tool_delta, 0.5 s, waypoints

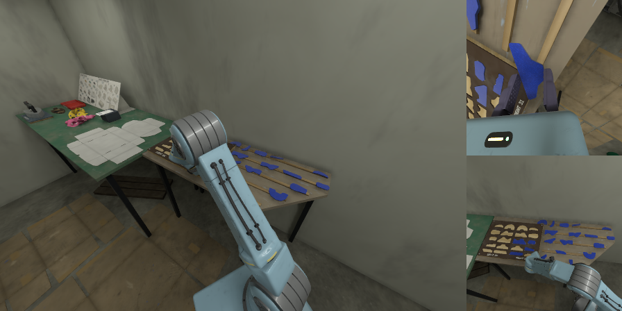R -139 555 551, 37 90 25, 10 23 -97, 39. Head -26 38. Camera 620, 0 62 79, 100 0 0

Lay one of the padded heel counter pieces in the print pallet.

R480446494491484598497
